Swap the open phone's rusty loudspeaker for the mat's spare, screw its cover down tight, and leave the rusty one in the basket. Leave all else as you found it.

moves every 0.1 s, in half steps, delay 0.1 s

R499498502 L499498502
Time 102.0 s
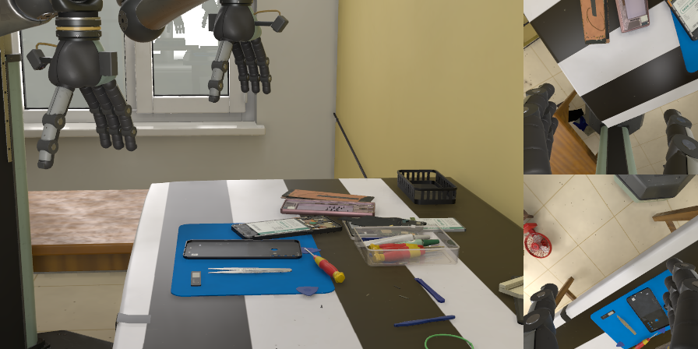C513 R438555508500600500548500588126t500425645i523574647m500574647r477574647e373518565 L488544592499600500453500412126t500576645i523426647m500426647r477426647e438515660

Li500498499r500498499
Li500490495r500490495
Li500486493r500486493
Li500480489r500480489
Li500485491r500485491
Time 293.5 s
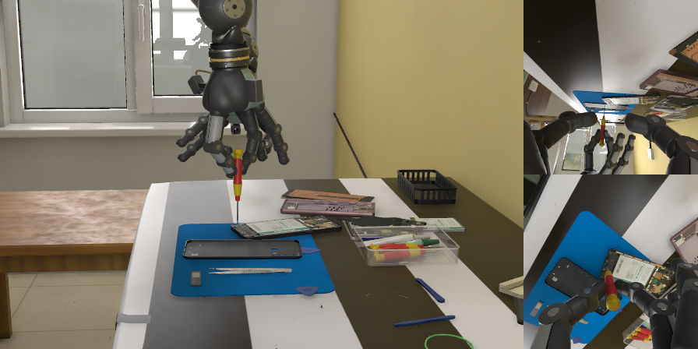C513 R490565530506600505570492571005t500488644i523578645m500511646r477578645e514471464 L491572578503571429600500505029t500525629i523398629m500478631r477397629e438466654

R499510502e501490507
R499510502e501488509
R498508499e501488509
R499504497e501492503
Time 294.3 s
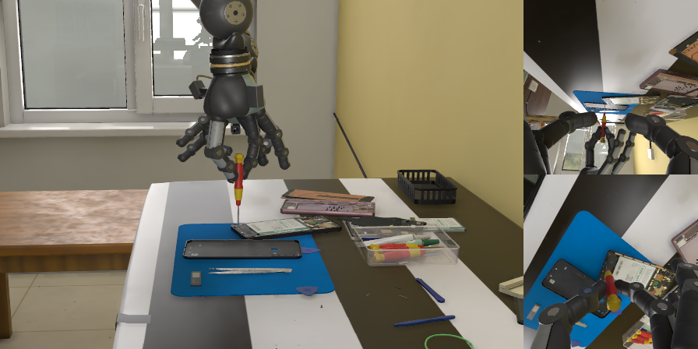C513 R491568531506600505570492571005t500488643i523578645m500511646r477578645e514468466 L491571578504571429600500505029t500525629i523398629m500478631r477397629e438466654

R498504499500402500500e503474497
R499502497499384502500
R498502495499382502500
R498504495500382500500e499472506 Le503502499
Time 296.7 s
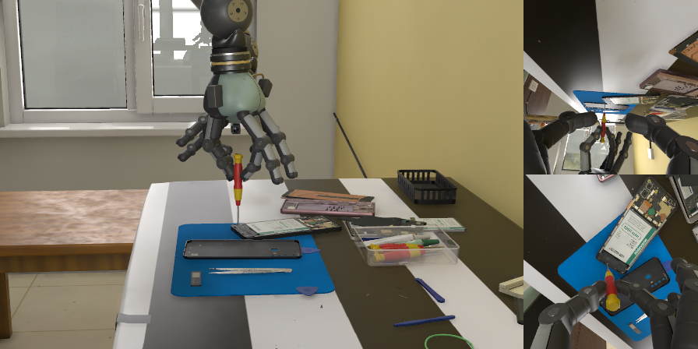C513 R491568531507600497591493459005t500488644i523578645m500511646r477578645e511453479 L491571578504571429600500505029t500525629i523398629m500478631r477397629e438466654

R497492497500482500500
R499490497500544500500
R498492499500592500500
R496496498500612500500
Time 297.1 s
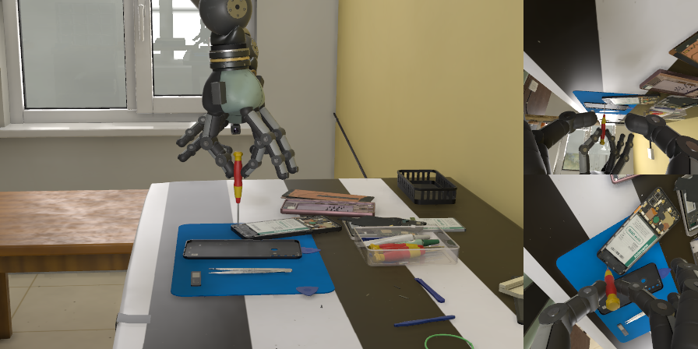C513 R491566531506600496589493456006t500487644i523578645m500511646r477578645e511451479 L491572578503571429600500505029t500525629i523398629m500478631r477397629e438466654

R496498498501618498500
R498498499501618498500e504528491
R500498500501616498500
R499498497501616498500
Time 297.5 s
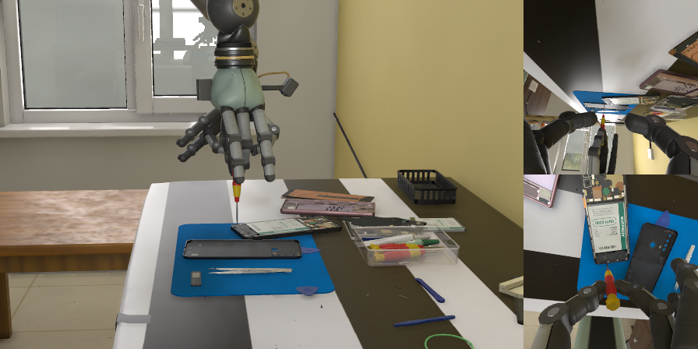C513 R490566531501600493523492403006t500487644i523578645m500510646r477578645e512458477 L491572578504571429600500505029t500525629i523398629m500478631r477397629e438466654

R498498499501616498500e503508482
R498500499502618501500
R498498499501616498500e504506480
R499500497500616500500e505504478
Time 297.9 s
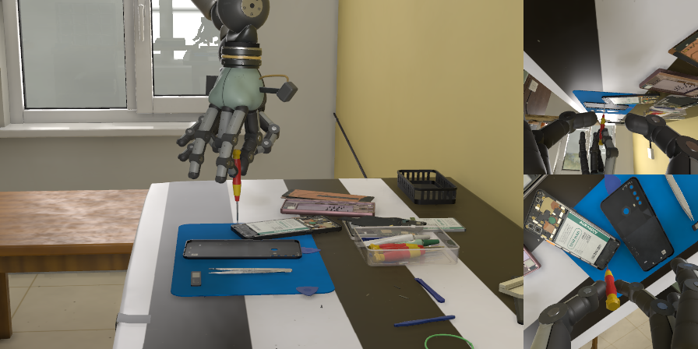C513 R490566531495600495440492421006t500487644i523578645m500510646r477578645e513462472 L491571578504571429600500505029t500525629i523398629m500478631r477397629e438466654

R501498498500616500500
R496498498502618501500
R497498497501616498500e504508476
R500500496501616498500
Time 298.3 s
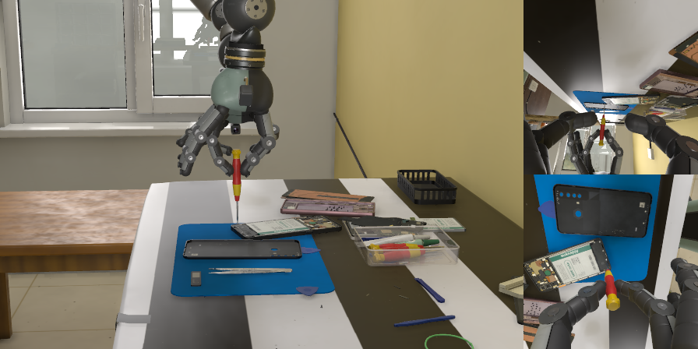C513 R490566531492600501400492496006t500487644i523578645m500510646r477578645e514466466 L491572578504571429600500505029t500525629i523398629m500478631r477397629e438466654

R498498499501618498500e501520477
R496498498502618501500
R497498497502618501500
R499500497500614500500e498522490
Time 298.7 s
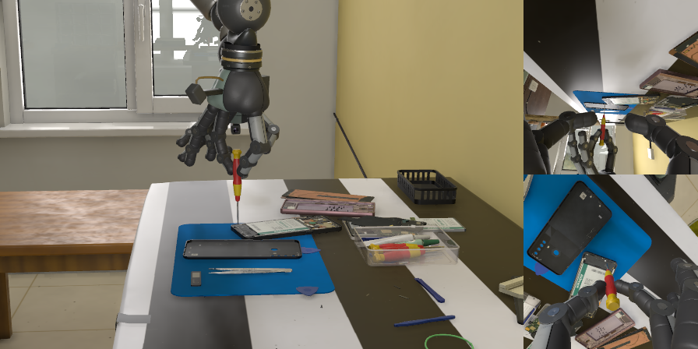C513 R490566531495600507433492574006t500487644i523578645m500510646r477578645e515470461 L491572578504571429600500505029t500525629i523398629m500478631r477397629e438466654

R499500497501614498500e500496504
R496498498501612498500
R496496498501612498500e499500513
R496498498502612501500e499492517
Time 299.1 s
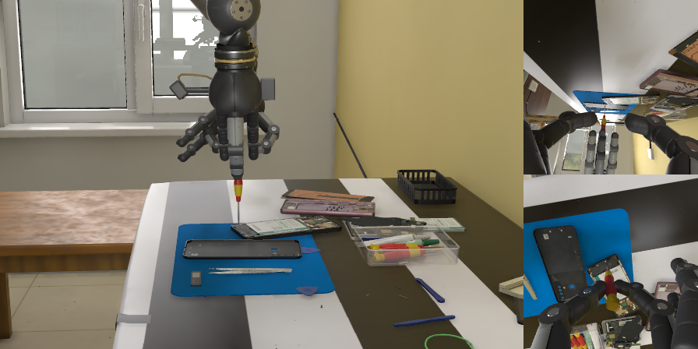C513 R490566531502600508512492599006t500487644i523578645m500510646r477578645e514472460 L491572579504571429600500505029t500525629i523398629m500478631r477397629e438466654

R499498497503610499500
R499498497501578498500
R496498498500534500500e499502508
hold
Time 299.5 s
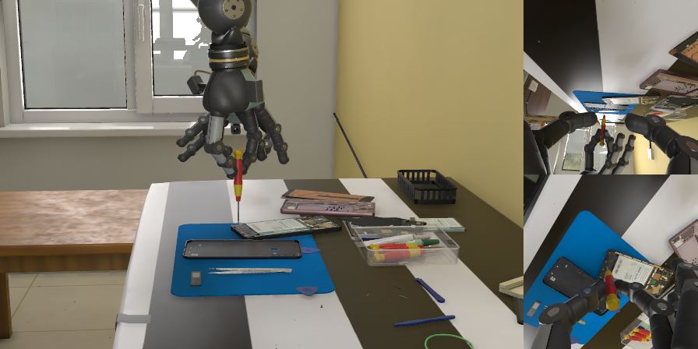C513 R491566531507600505570491571006t500487644i523578645m500510646r477578645e514473463 L491572578504571429600500505029t500525629i523398629m500478631r477397629e438466654

hold
R499506497e501496503
R499512497e501494503
R499510497e501486507
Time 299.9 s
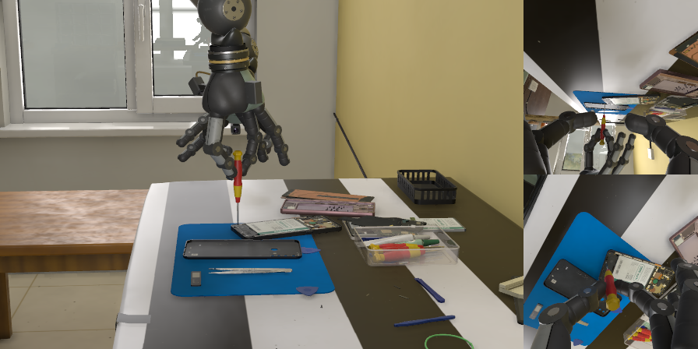C513 R491567531507600505571492570006t500487644i523578645m500510646r477578645e514472464 L491572578503571429600500505029t500525629i523398629m500478631r477397629e438466654

R499508497e501486507
hold
R499504497
hold
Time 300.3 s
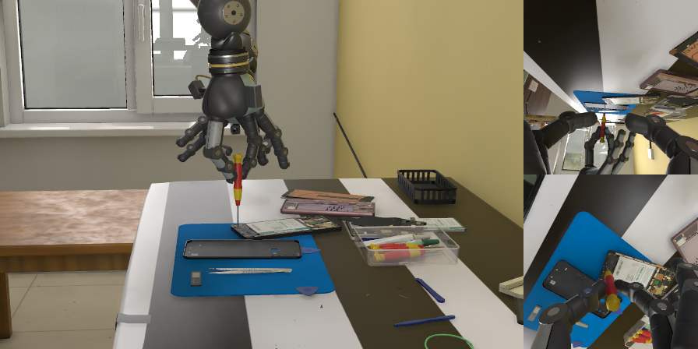C513 R490567531507600506571491570005t500488644i523578645m500511646r477578645e514469465 L491571578504571429600500505029t500525629i523398629m500478631r477397629e438466654

hold
R499504497500452500500
R499504497500402500500e504478491
R500504496500382500500
R502504496499382502500
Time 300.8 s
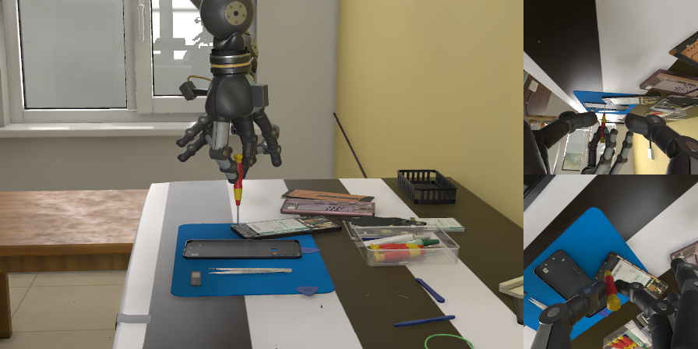C513 R491567531504600508542491590005t500488644i523578645m500511646r477578645e514467464 L491572578504571429600500505029t500525629i523398629m500478631r477397629e438466654

R501504498497382501500e501472507
R501504498500382500500 Le504498500
R499504497500380500500
R499504497499380502500
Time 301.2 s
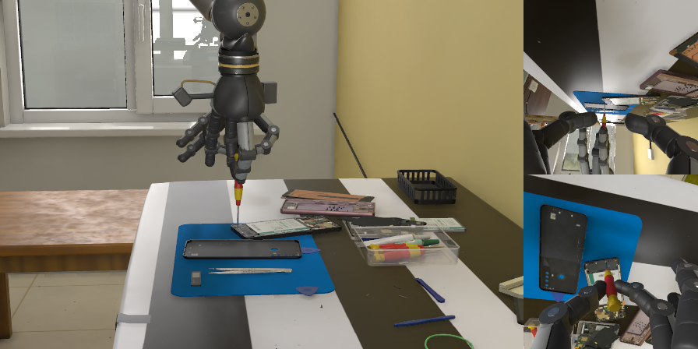C513 R491567531497600508458492590005t500488644i523578645m500511646r477578645e515460464 L491572578503571429600500505029t500525629i523398629m500478631r477397629e438467654

R498504499497380501500e492468538
R499504497498382499500
R498504499500382500500e487464545
R498504499499382502500
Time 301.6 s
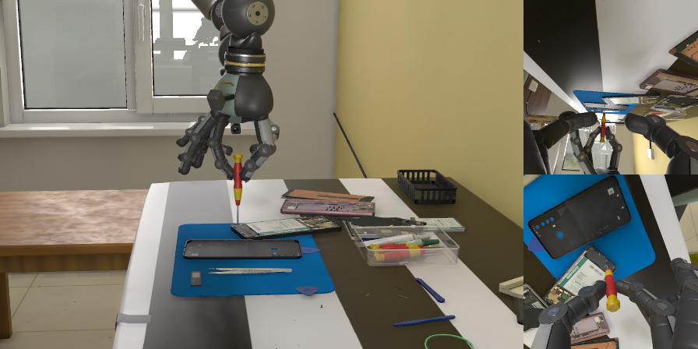C513 R491567531493600503403492525005t500488644i523578645m500511646r477578645e514452471 L491571578504571429600500505029t500525629i523398629m500478631r477397629e438466654

R499504497499382502500e487492536
R497504497500382500500e493514521
R497504497500382500500e498518514
R496504498500382500500e498520514
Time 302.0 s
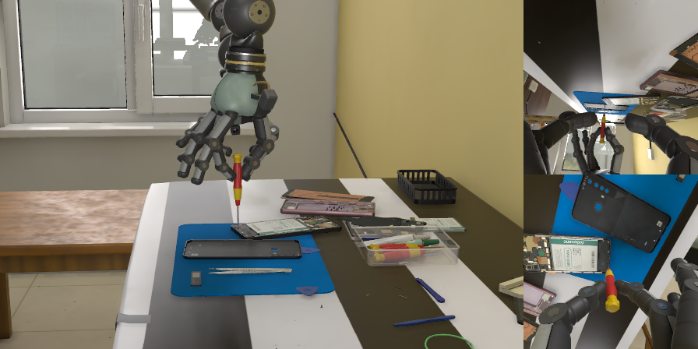C513 R491567531493600496420492441005t500487644i523578645m500511646r477578645e511449478 L491572579503571429600500505029t500525629i523398629m500478631r477397629e438466654

R498504499498380499500e494520519
R496504498498380499500e497518512
R496504498500382500500e503530497
R495504496499382502500e503520497
